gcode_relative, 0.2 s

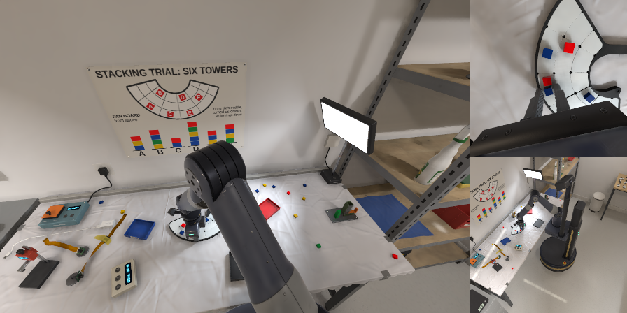R 448 248 21, 0 0 -100, 100 -7 0, 23. Base. Head -8 38. Camera 27 143 758, 78 -11 -62, -14 -99 0

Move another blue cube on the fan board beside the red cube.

G91 G1 X0.4 Y-0.2 Z0.0 A0.0 B0.0 C0.0 S27.7
